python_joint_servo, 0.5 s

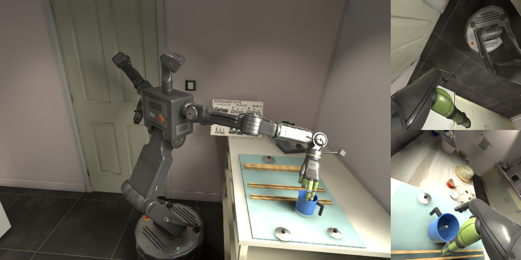R joints -13 97 -11 45 78 -93 115, 156 -810 135, 0 1 -100, -94 -35 -1, 94, tips 15 -9 124, 23 98 127, 6 102 126, -10 40 66, -22 40 59. L joints 16 133 -61 138 116 -70 31, 25 379 162, -88 -37 -30, -21 -25 94, 96, tips 15 12 123, 21 -106 124, 4 -106 125, -13 -107 122, -28 -104 102. Torso joints 459. Base. Camera -765 -1014 785, 64 64 -42, 71 -70 2
right.servo_j([-0.220, 1.688, -0.198, 0.784, 1.370, -1.631, 2.005])
right.gripper.move(0.094)
right.move_thumb(0.015, -0.009, 0.124)
right.move_index(0.023, 0.098, 0.127)
right.move_middle(0.006, 0.102, 0.126)
right.move_ring(-0.010, 0.040, 0.066)
right.move_little(-0.022, 0.040, 0.059)
left.servo_j([0.275, 2.324, -1.057, 2.410, 2.016, -1.220, 0.547])
left.gripper.move(0.096)
left.move_thumb(0.015, 0.012, 0.123)
left.move_index(0.021, -0.106, 0.124)
left.move_middle(0.004, -0.106, 0.125)
left.move_ring(-0.013, -0.107, 0.122)
left.move_little(-0.028, -0.104, 0.102)
torso.move(0.459)
base.move(0.000, 0.000, 0.000)

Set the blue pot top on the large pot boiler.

right.servo_j([-0.444, 1.663, -0.006, 0.760, 1.377, -1.594, 2.014])
right.gripper.move(0.090)
right.move_thumb(0.015, -0.003, 0.126)
right.move_index(0.023, 0.102, 0.126)
right.move_middle(0.006, 0.100, 0.126)
right.move_little(-0.021, 0.039, 0.059)
left.servo_j([0.275, 2.324, -1.057, 2.411, 2.016, -1.220, 0.548])
